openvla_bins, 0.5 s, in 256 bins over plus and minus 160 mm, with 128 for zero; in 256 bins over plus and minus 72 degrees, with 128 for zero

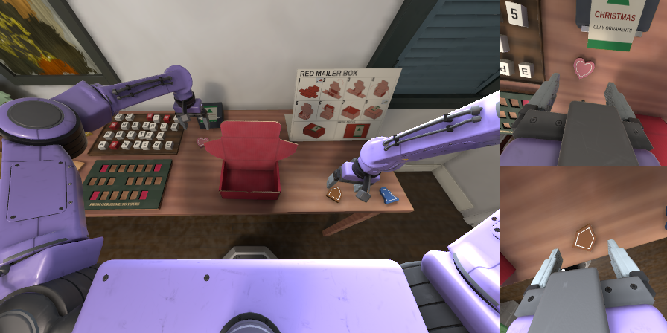R 333 69 599, 1 47 88, 99 13 -9, 85. L -227 -174 708, 0 47 88, 100 2 -1, 85. Base. Head 0 58. Camera 1362, 0 -53 -85

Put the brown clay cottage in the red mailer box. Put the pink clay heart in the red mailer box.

129 143 148 128 148 160 217 129 142 155 128 132 134 202 128 128 128 128 128
